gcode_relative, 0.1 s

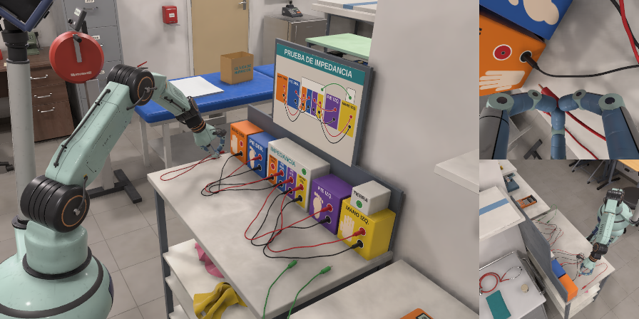R 594 361 929, 52 4 -86, -85 -10 -52, 5, tips 0 -13 131, 9 3 133, -9 4 133. Camera -59 -963 1677, 44 77 -47, 87 -49 1

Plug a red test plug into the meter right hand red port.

G91 G1 X-6.6 Y-19.8 Z13.7 A-0.2 B-0.8 C0.0 S0.0
M100 (index) -1.4 -0.6 -0.4
